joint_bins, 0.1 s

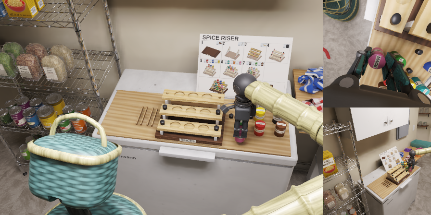R joints 146 63 38 114 -70 -82 -45, 633 -412 95, 0 -1 -100, 99 -11 0, 40. Torso joints 495. Camera -277 -271 1077, 72 14 -68, 11 -99 -8

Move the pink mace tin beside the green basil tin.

124 129 131 129 126 128 129 83 130
